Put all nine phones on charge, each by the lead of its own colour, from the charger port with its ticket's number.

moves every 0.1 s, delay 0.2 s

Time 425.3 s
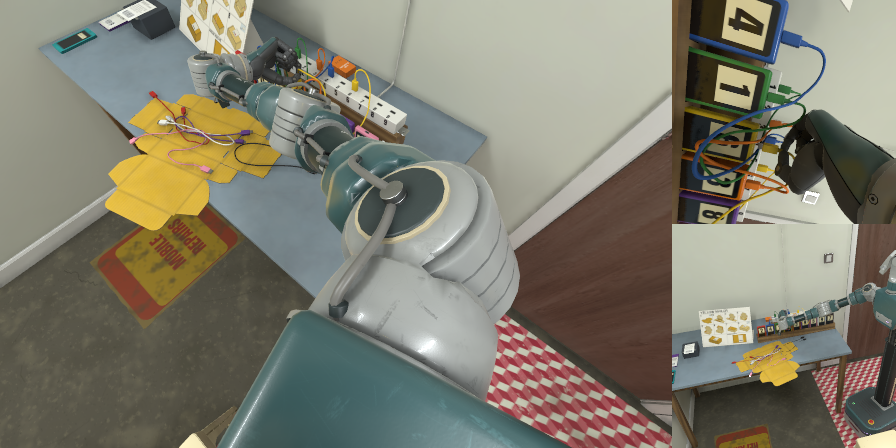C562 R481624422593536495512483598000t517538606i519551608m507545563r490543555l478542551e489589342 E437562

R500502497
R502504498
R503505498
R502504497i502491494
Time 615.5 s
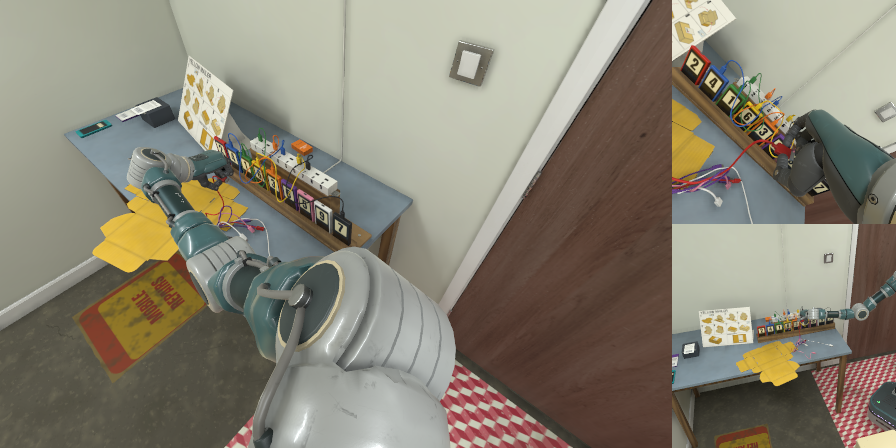C549 R422633413527593526544464582004t517533607i518559608m507545563r490542556l478542551e455602317 E420549

R486466501507499497500t502516492i504484490
R489473500505499497500t502517490i504482488
R492479500504499498500t502519489i504481487
R496487499
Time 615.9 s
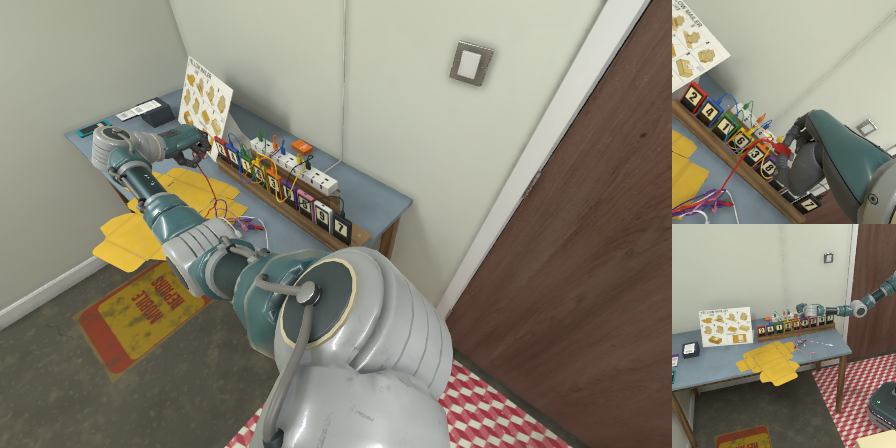C549 R414618414531588536541454579004t518533607i518559608m507545563r490543556l478542551e451595319 E420549

hold
hold
hold
hold
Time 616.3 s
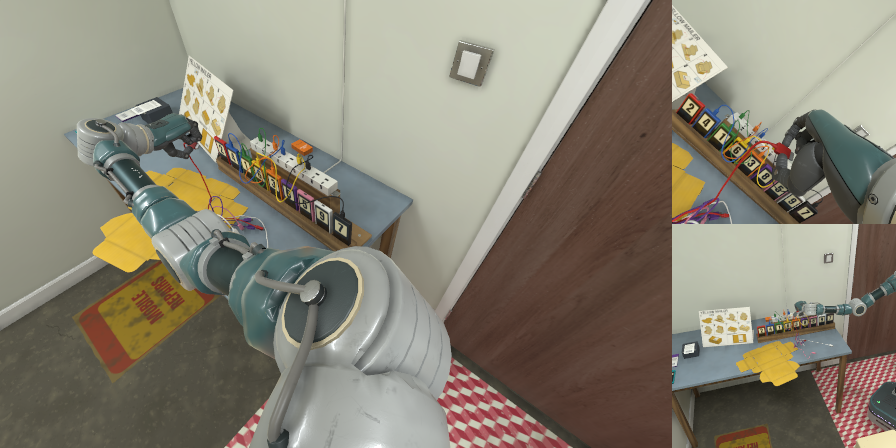C549 R413614415532587538539452578004t518533607i519559608m507545563r490543556l478542551e450594319 E420549

hold
hold
hold
hold
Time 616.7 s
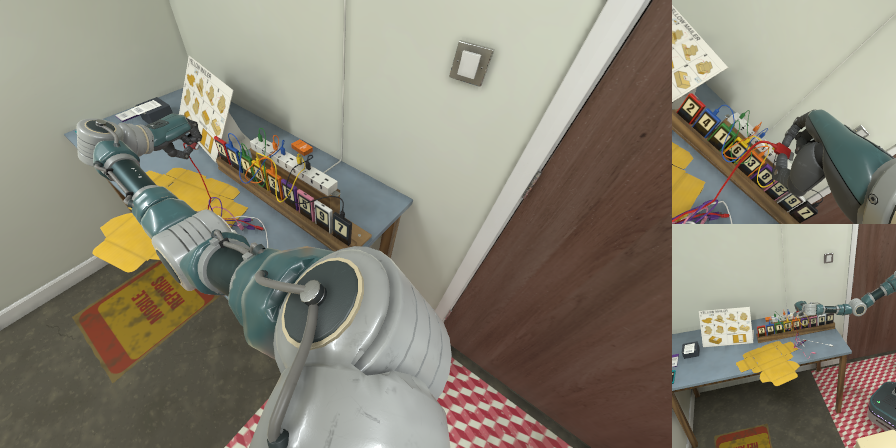C549 R413614415531587538539452578004t518533607i519559608m507545563r490543556l478542551e450594319 E420549

hold
hold
hold
hold
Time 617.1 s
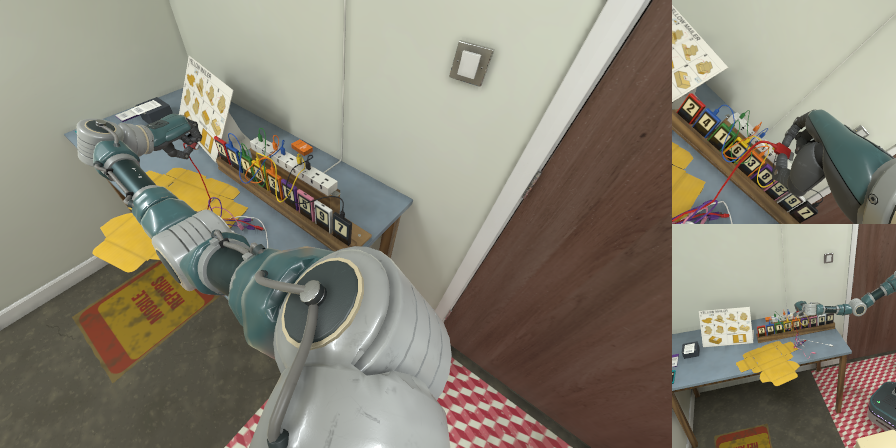C549 R413614415531587538539452578004t518533607i519559608m507545563r490543556l478542551e450594319 E420549

hold
hold
hold
hold
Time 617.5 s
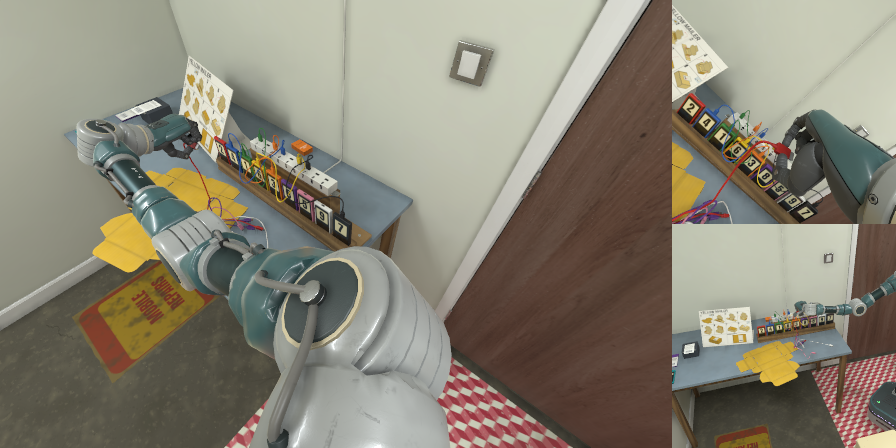C549 R413614415531587538539452578004t518533607i519559608m507545563r490543556l478542551e450594319 E420549

hold
hold
hold
R501489498501500500500
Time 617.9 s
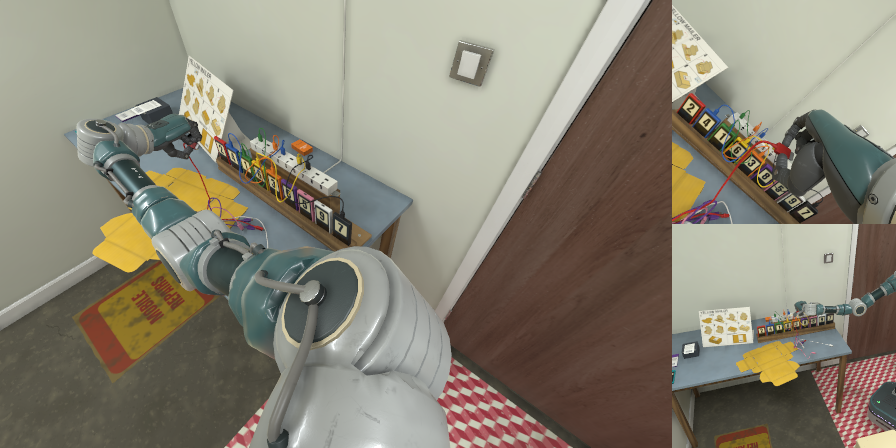C549 R413614415531587538539452578004t518533607i519559608m507545563r490543556l478542551e450594319 E420549

R501477498
R500464499502500499500e492486501
R500454500502499499500
R499444500503499499500
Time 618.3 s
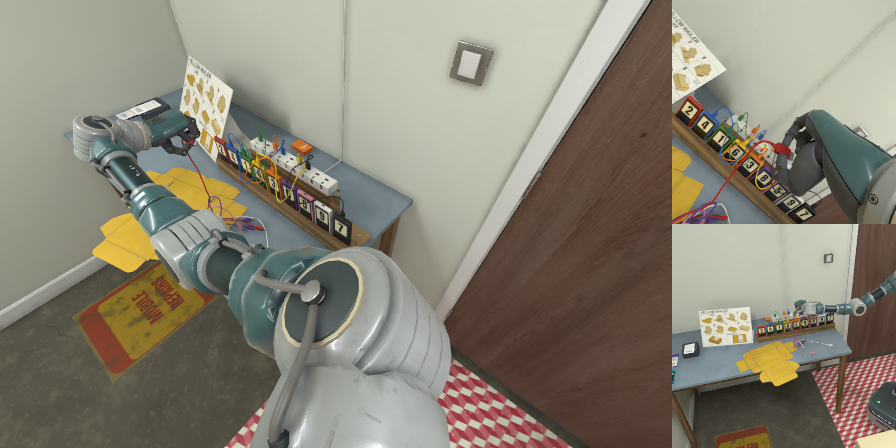C549 R412608415532587539539451578004t518533607i519559608m507545563r490543556l478542551e448592319 E420549

R500436500503500499500
R501433499503499498500
R502432498502499498500
R503432496502499498500
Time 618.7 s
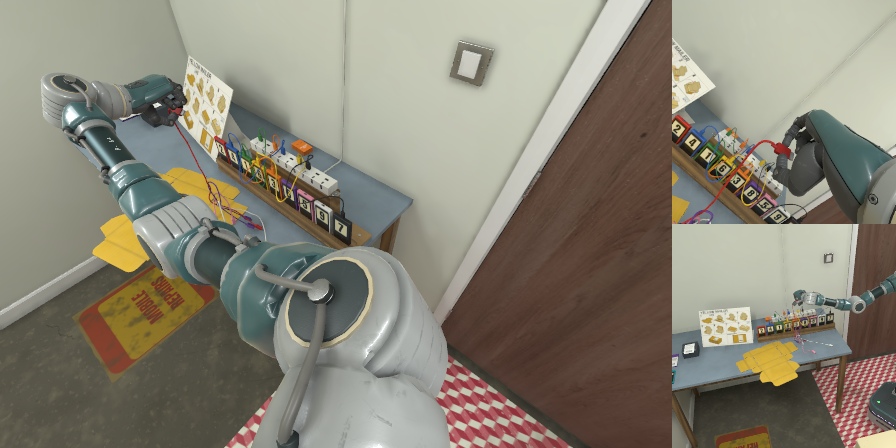C549 R412584416533585542538447576004t518533607i519559608m507545563r490543556l478542551e445582321 E420549

R505432495502498498500
R506437494
R507443494501498499500
R506452494501498499500
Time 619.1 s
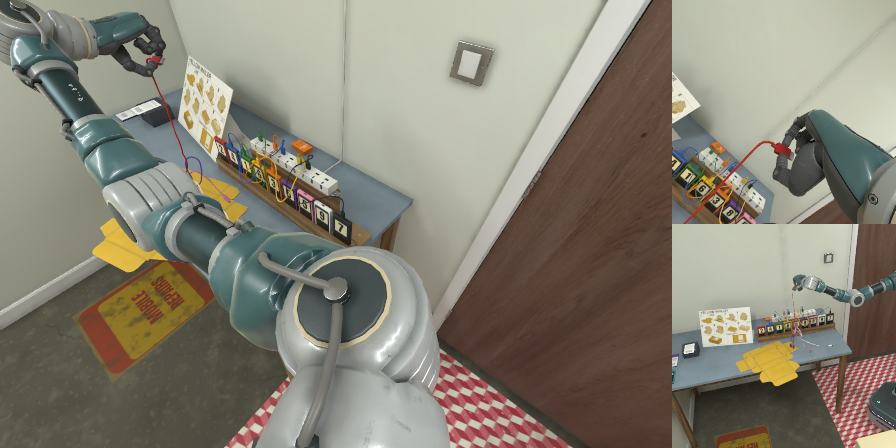C549 R413557415534582545534444576004t518533607i519559608m507545563r490543556l478542551e442568323 E420549

R505459495
R504468496501499499500
R504476496
R503487497
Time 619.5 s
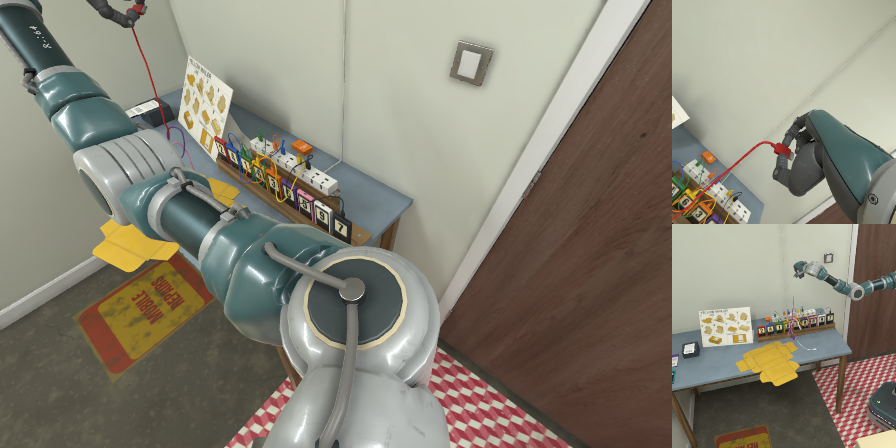C549 R414538414534582546532444576004t518533607i519559608m507545563r490543556l478542551e440558323 E420549

R502494497501500500500
hold
hold
hold
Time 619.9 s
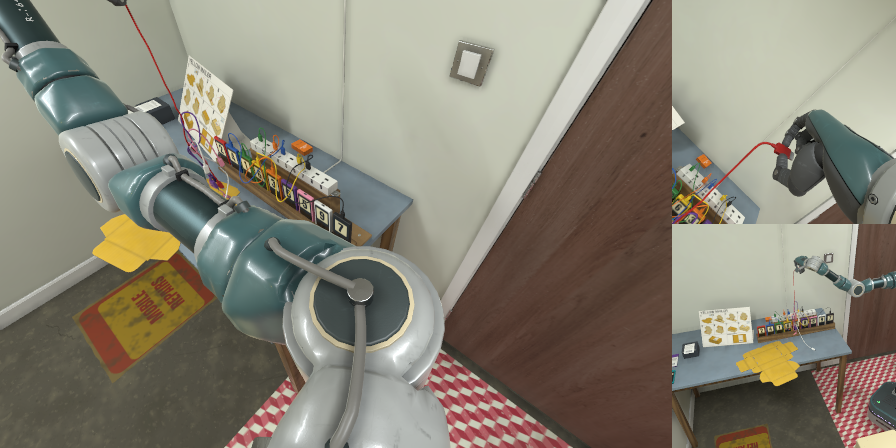C549 R415533413535581547531443576004t518533607i519559608m507545563r490543556l478542551e440556323 E420549

hold
hold
hold
hold
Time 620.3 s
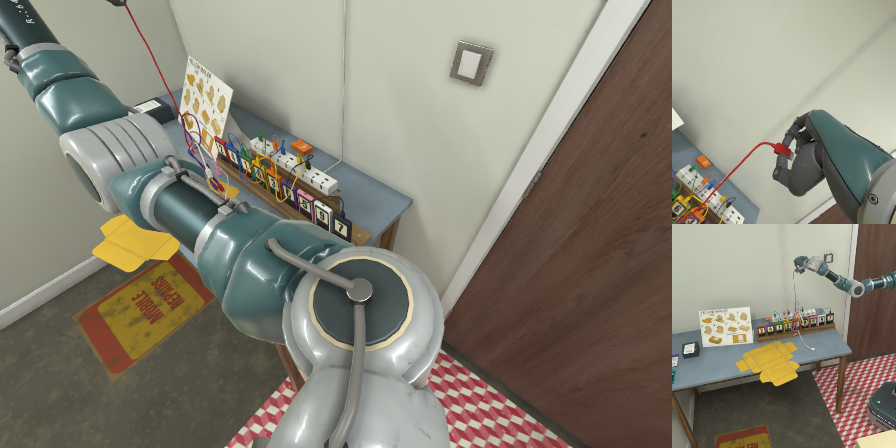C549 R415533413535581547531443576004t518533607i519559608m507545563r490543556l478542551e440556323 E420549

hold
hold
hold
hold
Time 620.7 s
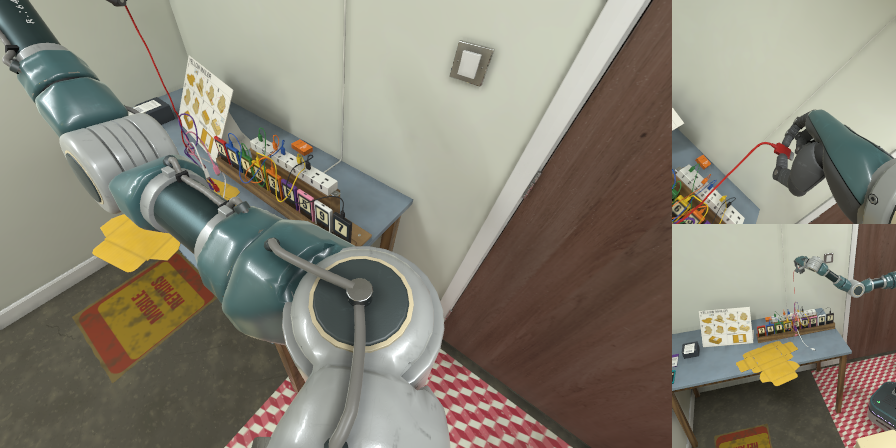C549 R415533413535581547531443576004t518533607i519559608m507545563r490543556l478542551e440556323 E420549

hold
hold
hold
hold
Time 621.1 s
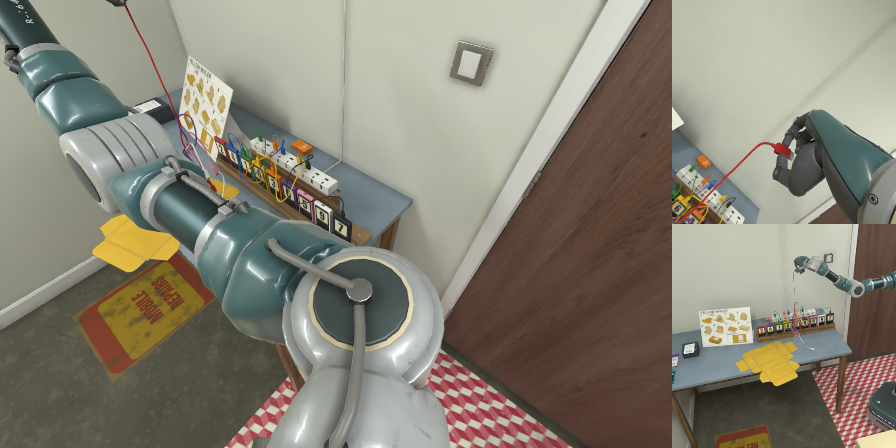C549 R415533413535581547531443576004t518533607i519559608m507545563r490543556l478542551e440556323 E420549

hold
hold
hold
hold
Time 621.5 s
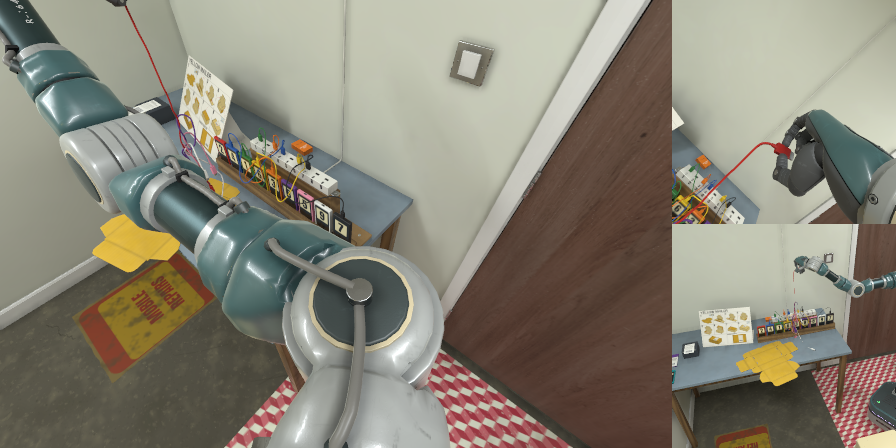C549 R415533413535581547531443576004t518533607i519559608m507545563r490543556l478542551e440556323 E420549

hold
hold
Rt503519490
hold
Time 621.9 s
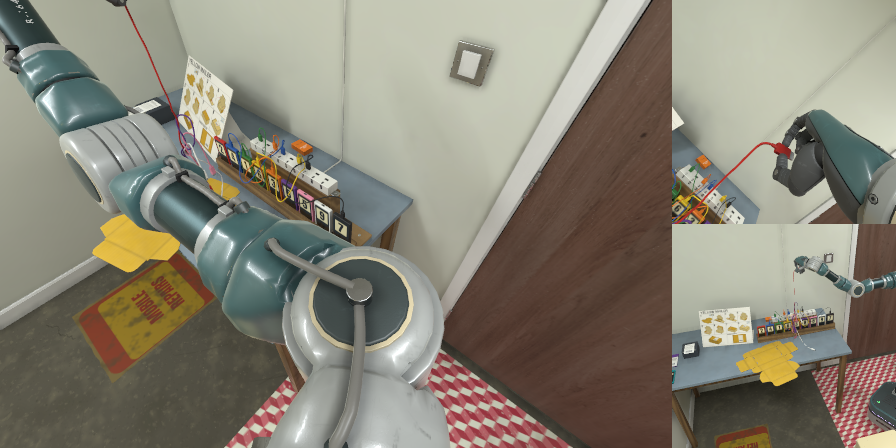C549 R415533413535581547531443576004t518533607i519559608m507545563r490543556l478542551e440556323 E420549

hold
hold
hold
hold
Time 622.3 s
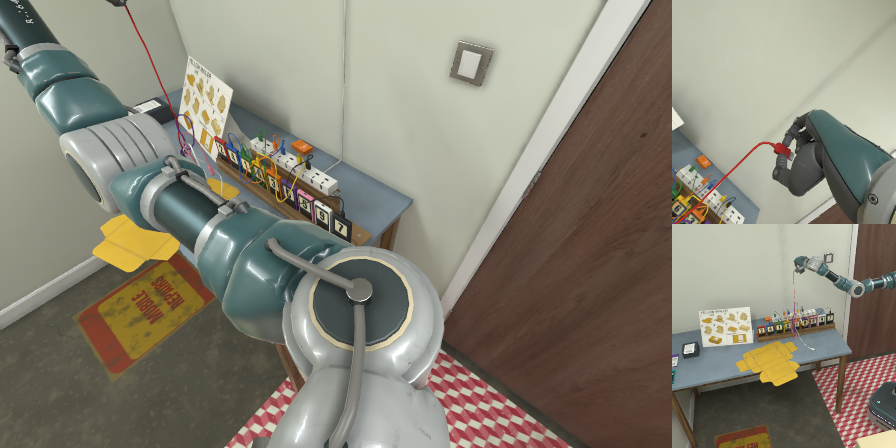C549 R415533413535581547531443576004t518533607i519559608m507545563r490543556l478542551e440556323 E420549

hold
hold
hold
hold
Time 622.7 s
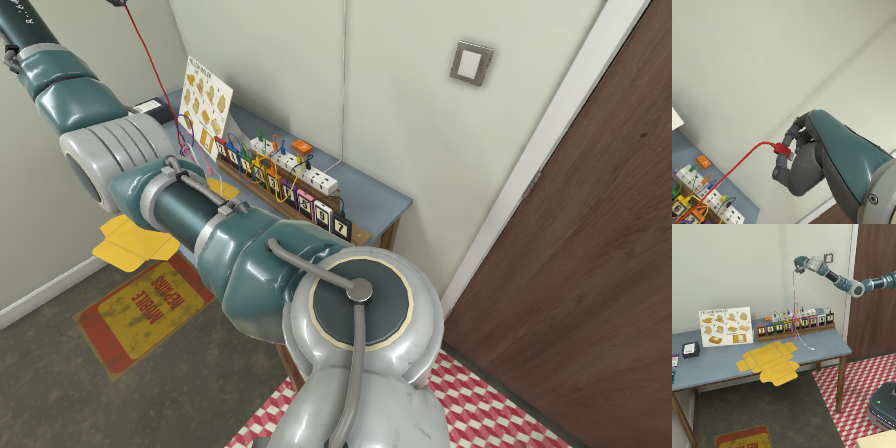C549 R415533413535581547531443576004t518533607i519559608m507545563r490543556l478542551e440556323 E420549

hold
hold
hold
hold
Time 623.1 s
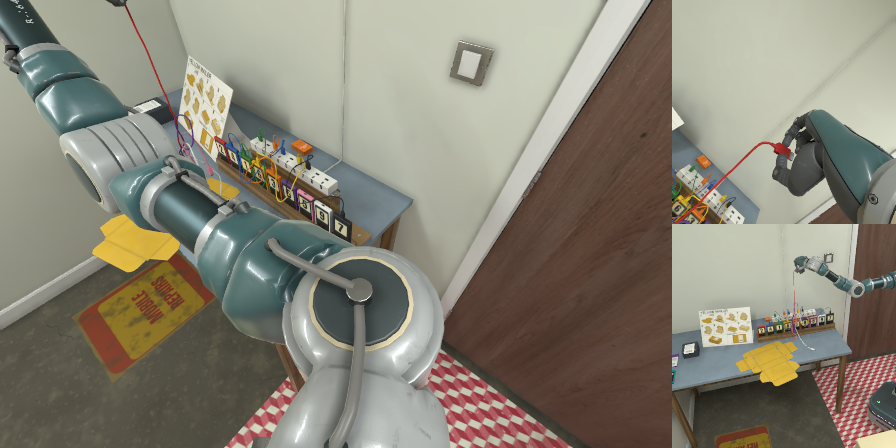C549 R415533413535581547531443576004t518533607i519559608m507545563r490543556l478542551e440556323 E420549

hold
hold
hold
hold
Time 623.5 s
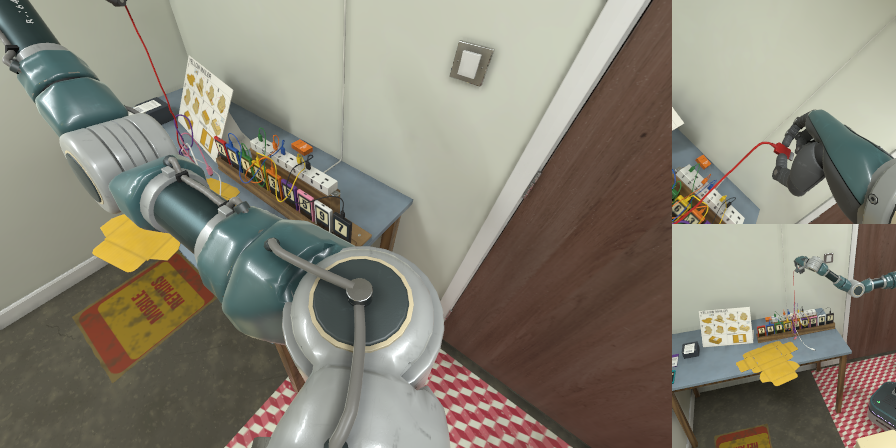C549 R415533413535581547531443576004t518533607i519559608m507545563r490543556l478542551e440556323 E420549

R504489495
R506479492500499501500
R509466487501499501500
R511457483501499501500
R515449477502500501500
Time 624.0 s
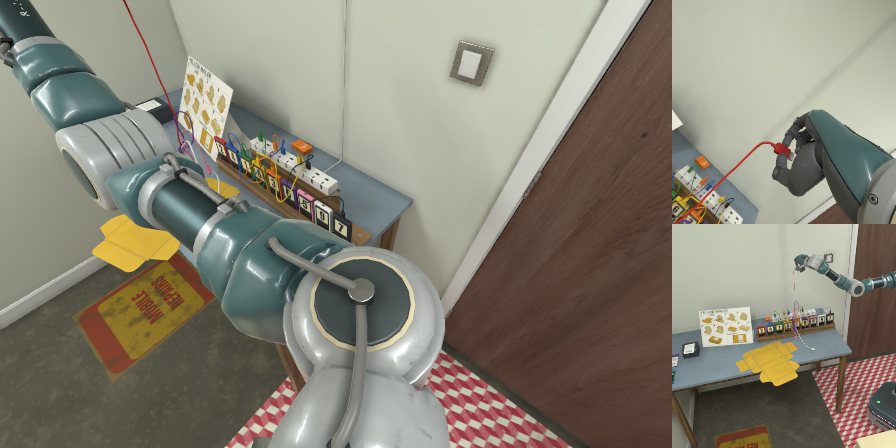C549 R416528412534581547531443576004t518532607i519559608m507545563r490543556l478542551e440553322 E420549

R520446471503500501500
R525450463505501501500e494490490
R529457455506501501500
R532468449506502500500
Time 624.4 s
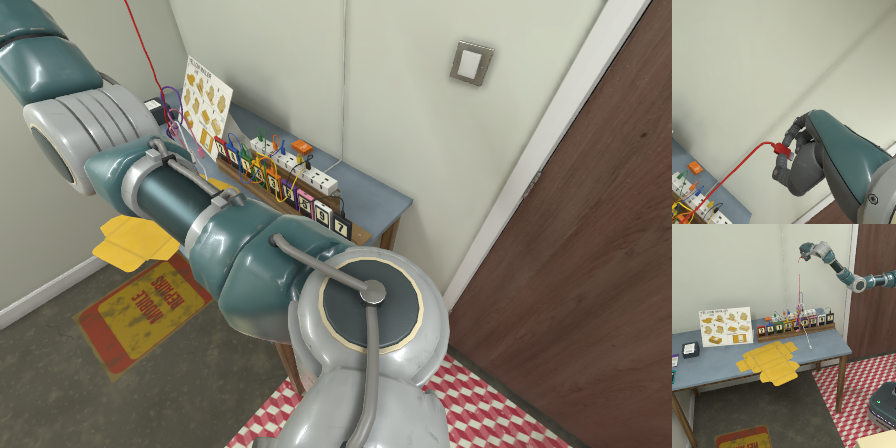C549 R422507402533580550531441574004t518532607i519559608m507545563r490543556l478542551e438545319 E420549

R534477447507502499500
R534487450507502498500
R533495455507501498500
R528500461506501498500
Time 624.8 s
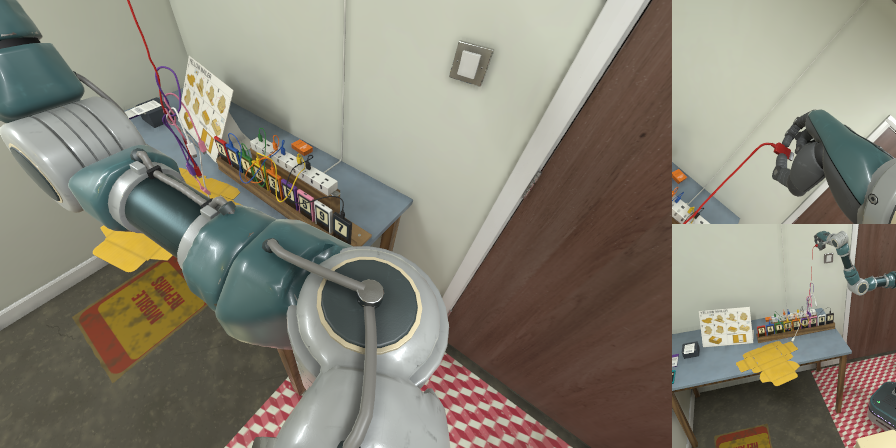C549 R436495383534575557533434568004t518532607i519559608m507545563r490543556l478542551e435552316 E420549

R524503467505501497500
R518503474504500497500
R514502481503500498500
R508500489
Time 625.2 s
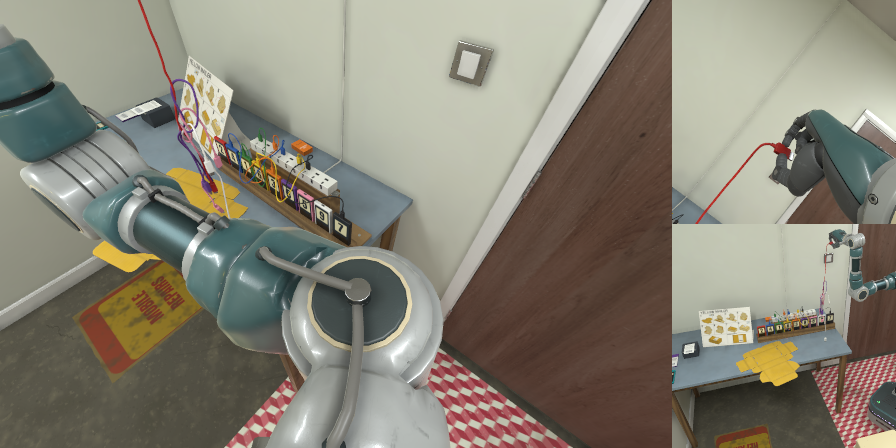C549 R447495369536569563531428562004t518532607i519559608m507545563r490543556l478542551e435560315 E420549

hold
hold
hold
hold
